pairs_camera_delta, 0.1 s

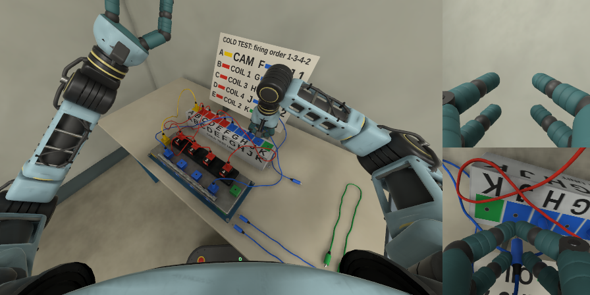R 150 -62 553, 11 39 92, -92 -31 24, 0, tips 18 -6 130, 19 5 130, -19 13 132, -19 -11 132. L -119 -272 258, 65 -73 -19, 60 34 73, 30, tips 19 23 131, 19 -24 131, -19 -24 131, -19 23 131. Base. Head -2 52. Camera 1399, 0 -61 -79

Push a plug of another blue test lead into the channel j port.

R: position x=+1 y=+3 z=+3 thumb thumb_x=+0 thumb_y=+12 thumb_z=-6 index index_x=+0 index_y=-19 index_z=-11 middle middle_x=+0 middle_y=-26 middle_z=-14 ring ring_x=+0 ring_y=+26 ring_z=-14 | L: position x=+0 y=+0 z=+0 rotation rx=+0.0 ry=-0.1 rz=+0.1 grip=+1 thumb thumb_x=+0 thumb_y=+1 thumb_z=+0 index index_x=+0 index_y=+0 index_z=+0 middle middle_x=+0 middle_y=+0 middle_z=+0 ring ring_x=+0 ring_y=+0 ring_z=+0 | base forward=+0 left=+0 turn_left=+0.0 | head pan=+0.1 tilt=+0.0
